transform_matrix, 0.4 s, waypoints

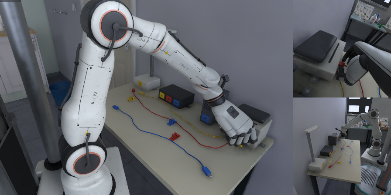R 643 17 22, 27 13 -95, 36 -93 -3, 12, tips 24 44 154, 25 91 156, 9 63 101, -14 57 89, -31 57 80. Base. Camera 117 -435 530, 26 84 -48, 96 -29 2
matrix: 0.896 0.356 0.266 0.643 0.332 -0.934 0.133 0.017 0.296 -0.031 -0.955 0.022; gripper: 0.012; thumb: 0.024 0.044 0.154; index: 0.025 0.091 0.156; middle: 0.009 0.063 0.101; ring: -0.014 0.057 0.089; little: -0.031 0.057 0.080
base: 0.000 0.000 0.000

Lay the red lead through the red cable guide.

matrix: 0.929 0.237 0.283 0.617 0.219 -0.971 0.095 0.042 0.297 -0.026 -0.955 0.045; thumb: 0.024 0.043 0.154; index: 0.024 0.090 0.156; middle: 0.009 0.062 0.105; ring: -0.014 0.057 0.094; little: -0.030 0.057 0.083
